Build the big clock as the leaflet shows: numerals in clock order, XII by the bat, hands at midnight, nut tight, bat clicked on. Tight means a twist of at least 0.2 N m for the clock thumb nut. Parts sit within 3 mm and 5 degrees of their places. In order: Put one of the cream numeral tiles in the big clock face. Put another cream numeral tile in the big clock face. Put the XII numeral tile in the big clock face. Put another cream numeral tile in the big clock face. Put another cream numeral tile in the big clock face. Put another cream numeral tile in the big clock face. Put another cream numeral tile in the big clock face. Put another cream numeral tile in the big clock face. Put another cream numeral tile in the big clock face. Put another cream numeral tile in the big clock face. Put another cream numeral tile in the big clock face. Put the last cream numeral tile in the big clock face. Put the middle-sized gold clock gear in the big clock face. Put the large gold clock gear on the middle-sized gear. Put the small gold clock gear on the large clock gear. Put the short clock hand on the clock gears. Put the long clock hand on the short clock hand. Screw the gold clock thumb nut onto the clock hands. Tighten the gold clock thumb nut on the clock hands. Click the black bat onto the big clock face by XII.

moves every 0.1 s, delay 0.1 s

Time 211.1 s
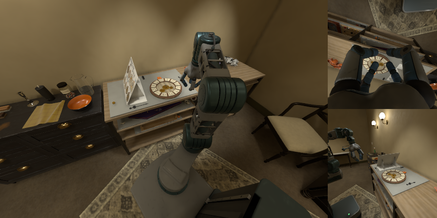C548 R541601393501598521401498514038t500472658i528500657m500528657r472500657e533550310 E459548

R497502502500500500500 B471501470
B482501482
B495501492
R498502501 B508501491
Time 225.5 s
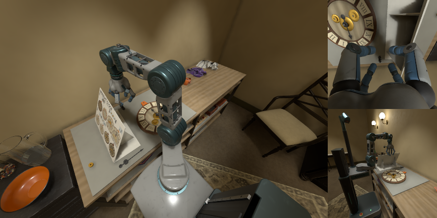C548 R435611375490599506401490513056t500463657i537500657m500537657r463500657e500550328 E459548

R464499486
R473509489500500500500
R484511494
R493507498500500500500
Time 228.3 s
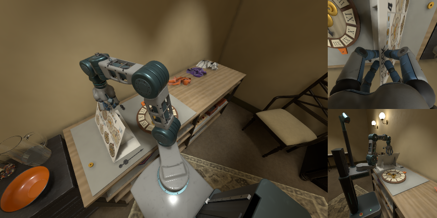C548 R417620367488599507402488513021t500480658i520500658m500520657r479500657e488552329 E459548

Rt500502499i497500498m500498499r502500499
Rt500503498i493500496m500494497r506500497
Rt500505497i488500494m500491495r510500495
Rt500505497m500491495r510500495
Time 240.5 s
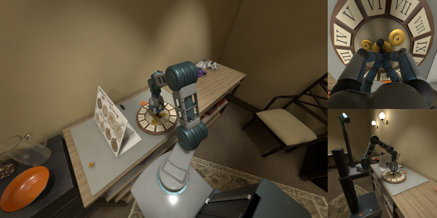C548 R486664394500600500403500522005t500487655i513500655m500511654r487500655e515558344 E459548

R498498498500496500500t500496502i505500502m500506503r495500502
R494493495500490500500t500492501i510500501m500510502r491500501
R490487492500483500500t500489501i512500501m500512501r488500501
R487481489500478500500t500490500i511500500m500511500r489500500
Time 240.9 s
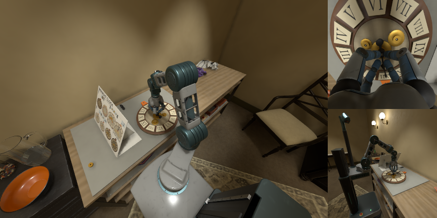C548 R485662393500600500401500516021t500480658i520500657m500520657r480500657e515557342 E459548

R484477487500473500500
R481474485500470500500
R482475485500470500500t500499500
R484478486500473500500
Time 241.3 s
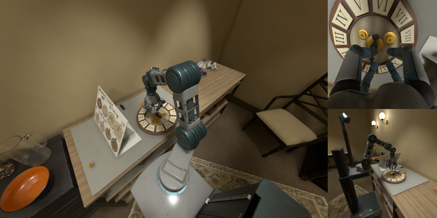C548 R478653388500600500402500479041t500470658i530500657m500530657r470500657e516554337 E459548

R487483489500478500500
R490488492499484500500
R494493496499491500500
hold
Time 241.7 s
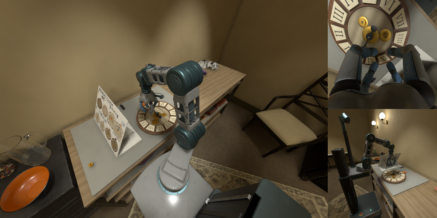C548 R473644383500600500414500448042t500470658i531500657m500531657r469500657e516553333 E459548

R500501499500499500500
hold
R500501500
R498502500
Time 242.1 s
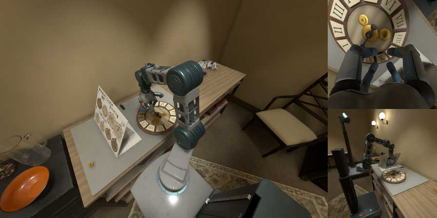C548 R472644383500600500416500445042t500470658i531500657m500531657r469500657e516552332 E459548

R493508497
R487516493
R481523489
R477527487
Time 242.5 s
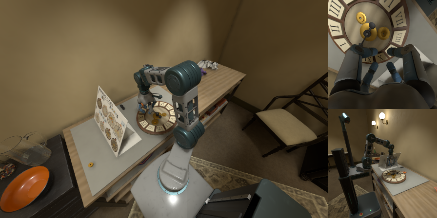C548 R469646382500600500416500445042t500470658i531500657m500531657r469500657e514553333 E459548

R476528487
R477526488
R482521490
R487515493
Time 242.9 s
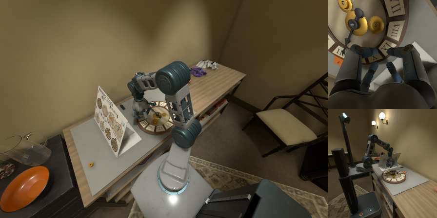C548 R460657376500600500416500445042t500470658i531500657m500531657r469500657e506555336 E459548

R493508496
hold
hold
R502501501500501500500t500502500i499500500m500499500r501500500
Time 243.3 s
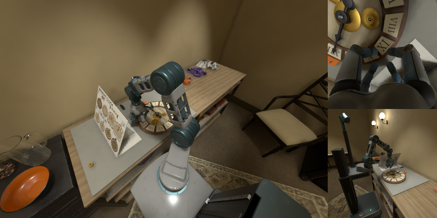C548 R456661374500600500416500445042t500470658i531500657m500531657r469500657e502556337 E459548

R508501506500506500500t500503499i496500499m500496499r504500499
R517500512500512500500t500510496i485500494m500484494r515500494
R526499518500518500500t500503499i496500499m500495499r504500499
R533500521500523500500t500509497i488500495m500488495r512500495
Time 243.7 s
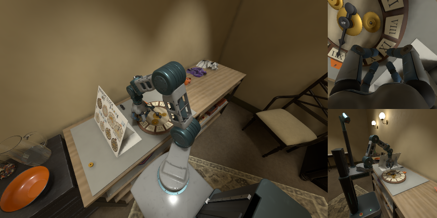C548 R460661377500600500412500453033t500474656i526500656m500526656r474500656e504556338 E459548

R538500525500528500500t500499501i501500501m500501501r499500501e522501504
R541499528500530500500t500496502i506500503m500506503r494500503
R539499526500528500500
R533501522500524500500
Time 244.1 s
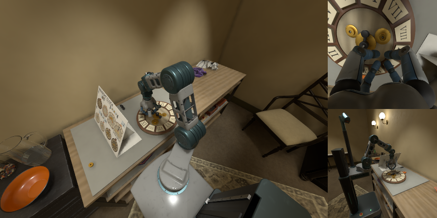C548 R475660387500600500401500489025t500477656i521500655m500521655r479500655e512556340 E459548

R524504516500517500500i502500501r498500501
R516507511500511500500
R507506506
R502503502501502500500
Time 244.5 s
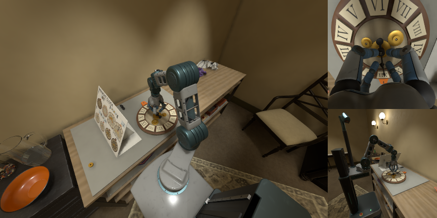C548 R486661394500600500401500516034t500474657i527500657m500526657r473500657e516557343 E459548

hold
hold
hold
R499512499
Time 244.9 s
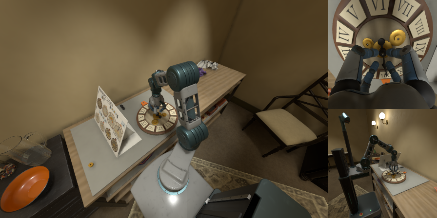C548 R486662394500600500402500518034t500474657i527500657m500526657r473500657e516557343 E459548

R499522499
R499523499
R500517500
R500509499
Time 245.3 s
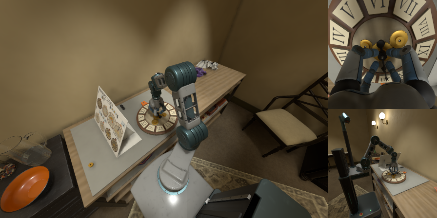C548 R486668394500600500402500517034t500474657i527500657m500526657r473500657e514559345 E459548

R500504500
hold
Rt500504500i495500500m500495500r505500500
Rr509500500
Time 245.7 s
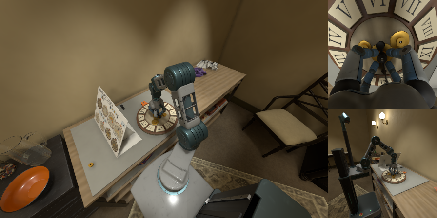C548 R486670394500600500402500517034t500474657i527500657m500526657r473500657e514560346 E459548

Rt500505500i495500500m500495500r505500500
Rt500505500i495500500m500495500
Rt500501500i499500500m500499500
Rt500503498i495500497m500494497r507500497
Rt500505497i491500495m500490495r511500495
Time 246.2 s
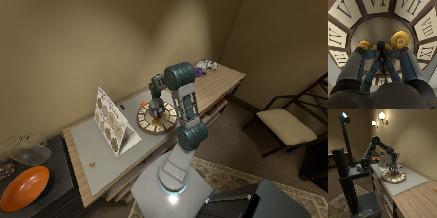C548 R486670394500600501402500517026t500478658i522500658m500522658r477500658e514560346 E459548

Ri492500496
Rm500492496
hold
Rr509500496
R500501500499503500500
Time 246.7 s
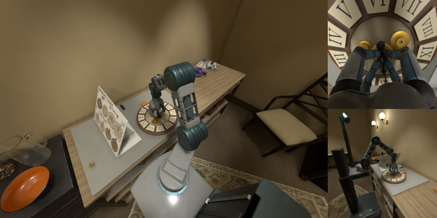C548 R486671394500600500402500517024t500479657i521500657m500521657r479500657e514560346 E459548

R500501500499505500500
R500501500500504500500
R500502499
hold
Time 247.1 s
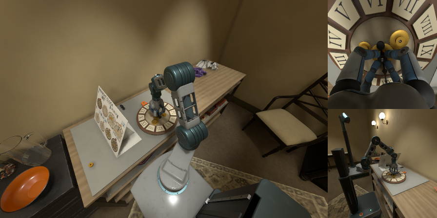C548 R486671394500600500402500522024t500479657i521500657m500521657r479500657e514560347 E459548

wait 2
Rt500502499i496500498m500495498r505500498
Rt500499500i501500500m500499500r501500500
Rt500498500i502500500m500502500r498500500
Rt500496500i504500500m500504500r496500500
hold
Rt500498500
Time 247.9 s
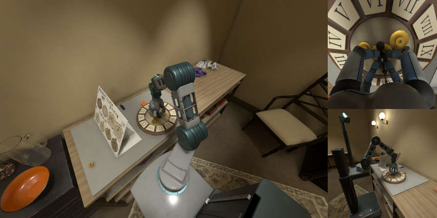C548 R486671394500600500402500522029t500476657i523500657m500524657r476500658e514560347 E459548

Rt500499500m500502500r498500500
Ri501500500
R500497501t500498500i503500500m500503500r497500500
R500491500t500498500m500502500r498500500
R502485492
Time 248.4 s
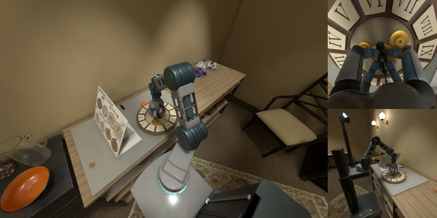C548 R486670394500600500402500522035t500474657i526500657m500527657r473500657e514559346 E459548

R504479479500499500500
R505474465500497500500
R503470453500496499500
R500469446499496499500
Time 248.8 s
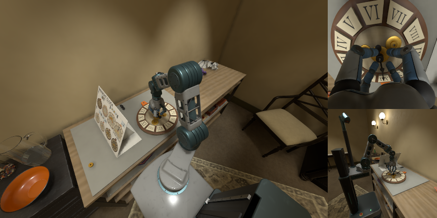C548 R487661386500600501402499520037t500472657i528500657m500528657r472500658e519554337 E459548

R497468444499496500500
R495467446499496500500
R492466448499495500500
R489467450498495499500
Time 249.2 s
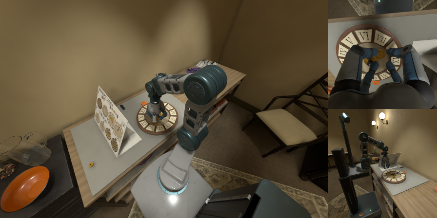C548 R486647364500600501401499515037t500472657i529500657m500528657r472500658e531550317 E459548

R487467452498495499500
R485467454498495500500
R482466456499495500500
R479472457499495499500e506501514
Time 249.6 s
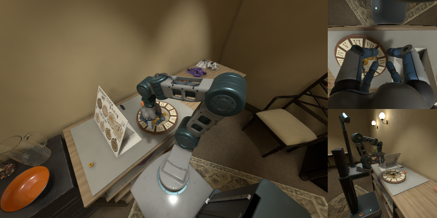C548 R482635346500600501400500509037t500472657i529500657m500528657r472500658e543552310 E459548

R474482457498495499500
R470491457498495500500
R465497459499494500500
R461501463499494500500
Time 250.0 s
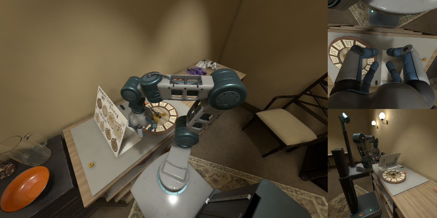C548 R471624326500600501400500501037t500472657i529500657m500528657r472500658e542552318 E459548

R459504465499494500500
R457512469499495500500
R457524474499495500500
R456533479499495501500
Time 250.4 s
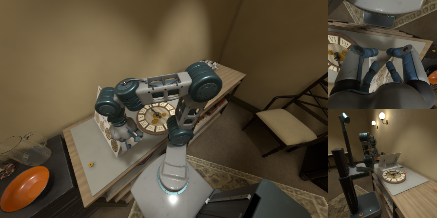C548 R455625312501600501400501493037t500472657i529500657m500528657r472500658e524550323 E459548

R455536481499495501500
R452536483499496501500
R450536486500496501500
R448536488500495502500
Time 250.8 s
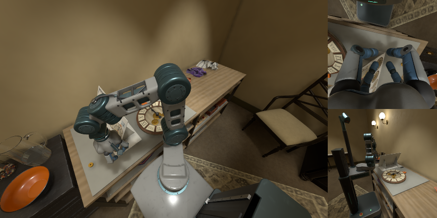C548 R436639304501600500401501487037t500472657i529500657m500528657r472500658e501550320 E459548

R445536490500495502500
R442536492500495501500
R440536495500495501500
R441534497500496502500e446527491
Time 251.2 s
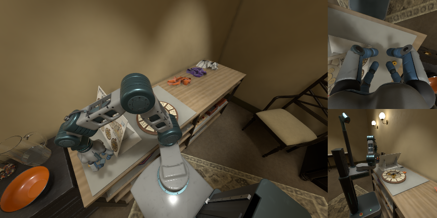C548 R414653300501600500402501480037t500472657i529500657m500528657r472500658e475556315 E459548

R446530500500497502500
R455526503500497501500
R466523505
R480517504
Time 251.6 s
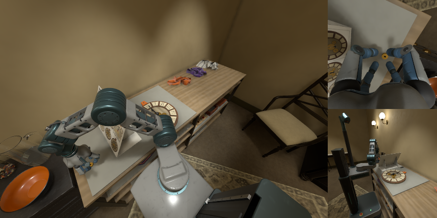C548 R392665300501600500403501475037t500472657i529500657m500528657r472500658e454567312 E459548

R492508503500500502500
hold
hold
hold
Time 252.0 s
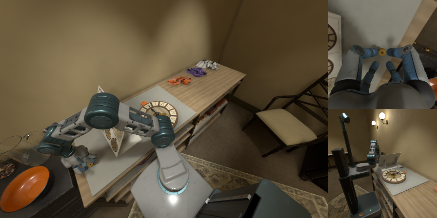C548 R387669301500600500403500474037t500472657i529500657m500528657r472500658e449570312 E459548

R500514500500498500500
R500526500500496500500
R500526500
R500518500t500505500i495500500m500494500r506500500
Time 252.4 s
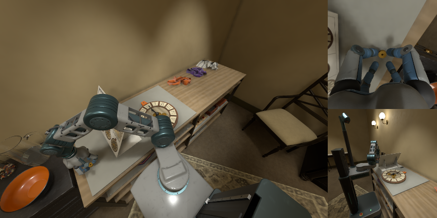C548 R387674301500600500404500471037t500472657i529500657m500528657r472500658e447572311 E459548

R501509500t500511500i489500500m500488500r512500500
Ri489500500
Rt500502499i497500499m500496498r504500498
Rt500503497i494500496m500492495r507500495
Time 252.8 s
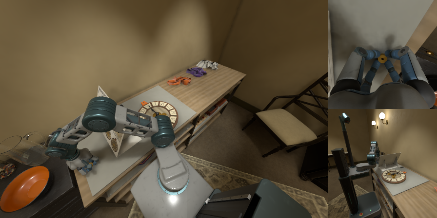C548 R387679301500600500404500471022t500480658i521500658m500521658r480500658e446574311 E459548

R500502500t500508495i487500492m500485491r514500491
Rt500510495i485500492m500484492r515500492
hold
R500499500
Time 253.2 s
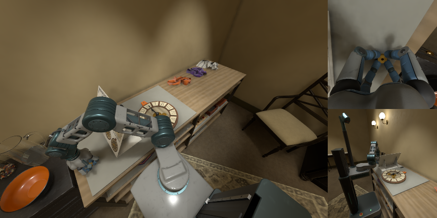C548 R387679301500600500404500471021t500480656i520500656m500519656r481500656e446574311 E459548

R500494500t500508496
R503488500
R515482498500498500500
R530477496500495500500
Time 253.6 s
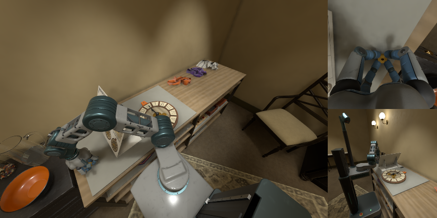C548 R387676301500600500404500471020t500480656i520500656m500519656r481500656e447573311 E459548

R546472497500493500500
R556469499500491500500
R559468502500490499500
R559468505500489499500
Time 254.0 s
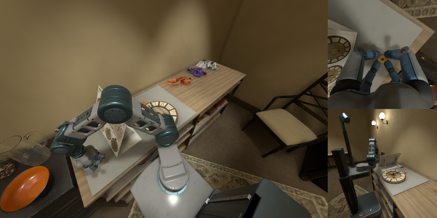C548 R404665300499600500408499462020t500480656i520500656m500519656r481500656e464562313 E459548

R557468508500489499500
R555467510500489499500
R552467512500489498500
R549467514500489498500
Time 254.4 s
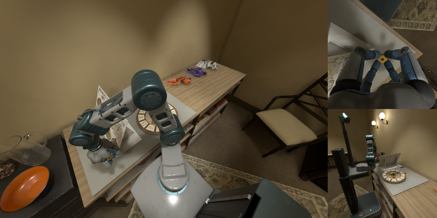C548 R428651302498600500415499448020t500480656i520500656m500519656r481500656e490552318 E459548

R547467516500489499500
R545467518500490499500e559497507
R543468521500490498500
R540468523500489498500
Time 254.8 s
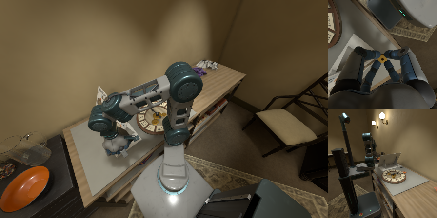C548 R448637308498600500424499435020t500480656i520500656m500519656r481500656e516550322 E459548

R537469526500488499500
R536473530500489499500
R535487534501489499500
R533503537501488499500
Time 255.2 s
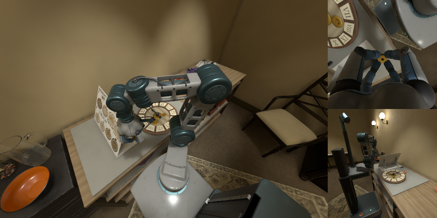C548 R464624319499600499435499424020t500480656i520500656m500519656r481500656e536552321 E459548

R529517539501488499500
R525526540501488499500
R522531543501489499500
R519532545501489499500
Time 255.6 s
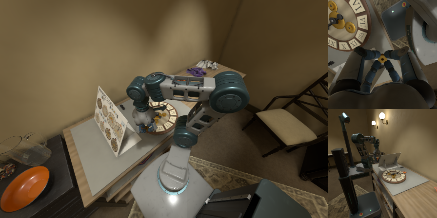C548 R476629334499600499449499414020t500480656i520500656m500519656r481500656e545553313 E459548

R517531548501489500500
R514531550501489500500
R512531553501489500500
R509531555502489500500
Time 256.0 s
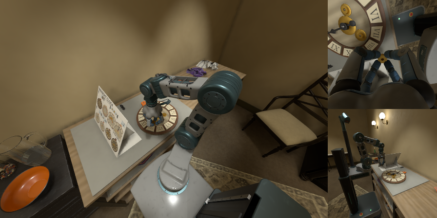C548 R484641353500600499463499407020t500480656i520500656m500519656r481500656e536550312 E459548

R507531558502489500500
R504531559502489500500i486499493m500485492r513499494
R501529557501490500500
R498526551501491500500
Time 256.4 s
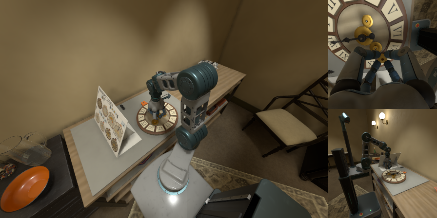C548 R488654376500600499479499402020t500480656i520500656m500519656r481500656e523551328 E459548

R496522539502494500500
R494518527502496501500
R496511514
R498505506i486499492r513499493
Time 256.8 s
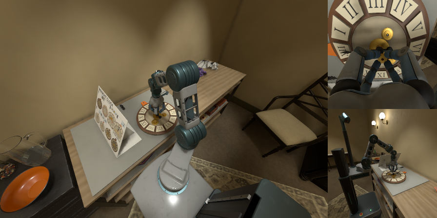C548 R486663393500600499488499401020t500480656i520500656m500519656r481500656e515556342 E459548

Ri486499492r513499493
Ri486499493r513499493
Ri486499493r513499493
R500504500i486499493r513499493e503502499
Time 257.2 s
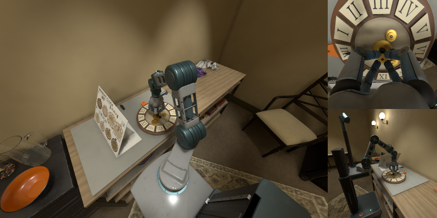C548 R486664394500600500489500401020t500480656i520500655m500519656r481500656e515557344 E459548

R500508500i486499493r513499493
R501509500i486499493r513499493
R500507501i486499493r513499493
R500504501500513500500i486499493r513499493
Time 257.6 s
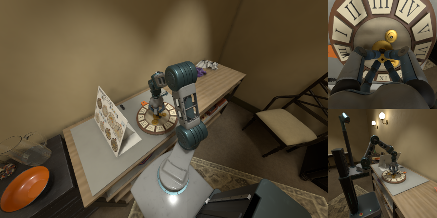C548 R486666394500600500489500401020t500480656i520500655m500519656r481500656e515558345 E459548

R500502500500535500500i486499493r513498494
R500501500500552500500i486498493r513498494
R500501501500558500500i486498493r513498494
R500501500500559500500i486498493r514498493
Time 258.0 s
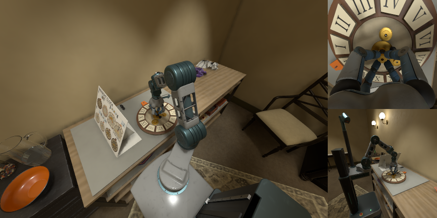C548 R486666394500600500449500414020t500480656i520500655m500519656r481500656e514558345 E459548

R500500500500559500500i486498493r513498493
R500500500500559500500i486498493r513498493
R500501500500558500500i486498493r513498493
R500501500499558500500i486498493r513498493e499499499
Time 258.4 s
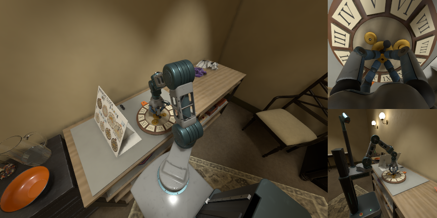C548 R486666394500600500404500472020t500480656i520500655m500519656r481500656e512556345 E459548

R500500500499559500500i486498493r513498494
R500500500500559500500i486498493r513498494
R500501500500558500500i486498493r513498494
R500500500500558500500i486498493r513498493
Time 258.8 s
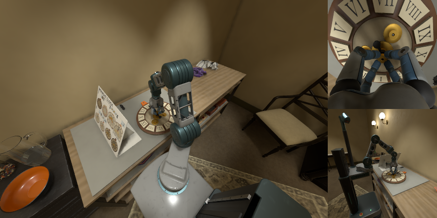C548 R486666394500600500421500562020t500480656i520500656m500519656r481500656e511556345 E459548

R500500500500559500500i486498493r514498493
R500500500500559500500i486498493r513498493e499498498
R500500500500558501500i486498493r513498493
R500500500500558501500i486498493r513498493
